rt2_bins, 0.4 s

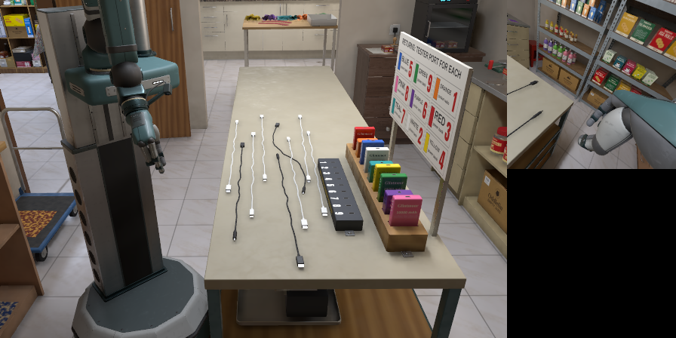R 464 -71 186, 17 24 -95, 81 -58 0, 10, tips 15 29 124, 15 65 126, 6 44 75. Base. Camera 1315 -492 639, -68 57 -45, 65 76 -1

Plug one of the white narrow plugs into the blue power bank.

0 128 129 128 128 128 128 227 128 128 128 128 128 128 128 128 128 145 130 180
